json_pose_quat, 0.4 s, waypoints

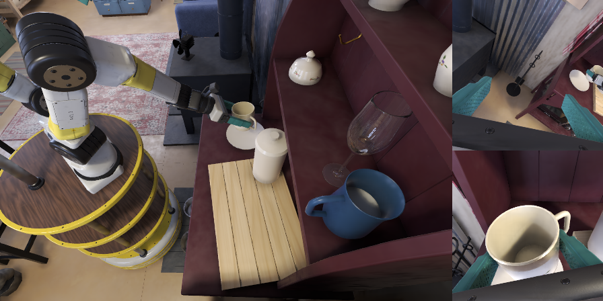R 570 -449 136, 67 -52 -54, -54 -83 13, 83. L 423 213 429, 60 -48 -64, -45 -86 22, 110. Camera 105 -823 751, 40 42 -82, 69 -72 -3
{"right": {"position": [0.570, -0.449, 0.136], "rotation": [0.190, 0.848, -0.220, 0.443], "gripper": 0.083}, "left": {"position": [0.423, 0.213, 0.429], "rotation": [0.198, 0.889, -0.170, 0.376], "gripper": 0.110}}

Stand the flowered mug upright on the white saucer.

{"right": {"position": [0.587, -0.446, 0.109], "rotation": [0.126, 0.850, -0.227, 0.458], "gripper": 0.073}, "left": {"position": [0.423, 0.212, 0.429], "rotation": [0.197, 0.889, -0.171, 0.377]}}
